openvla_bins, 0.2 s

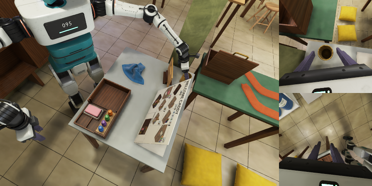R -480 199 716, -11 51 86, -48 -78 40, 42. L 359 -133 1104, 37 53 76, -14 84 -52, 96. Base. Camera 935, 10 -51 -86

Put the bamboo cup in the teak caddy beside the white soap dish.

128 128 128 128 128 128 83 127 134 139 128 128 128 190 128 128 128
